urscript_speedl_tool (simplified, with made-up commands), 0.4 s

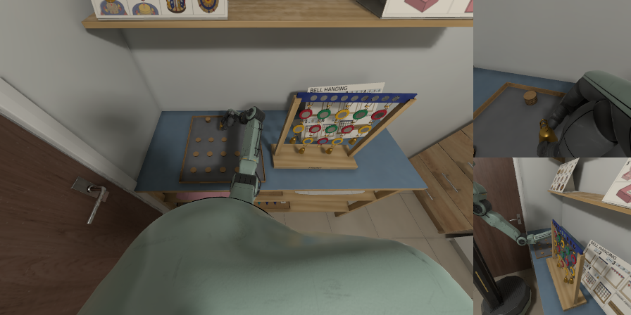R -82 686 664, -63 77 -9, -10 3 99, 8, tips 20 36 148, 22 73 150, 8 53 81, -13 49 72. Base. Camera 1550, 0 84 54, 100 0 0

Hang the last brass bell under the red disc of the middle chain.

speedl(in_tool([-0.015, -0.138, -0.053, -0.29, 0.00, 0.39]), a=5)
rq_move(255)
set_thumb([0.000, 0.000, 0.000])
set_index([0.000, 0.000, 0.000])
set_middle([0.000, 0.003, -0.007])
set_ring([0.000, 0.002, -0.007])
set_base([0.000, 0.000, 0.000])
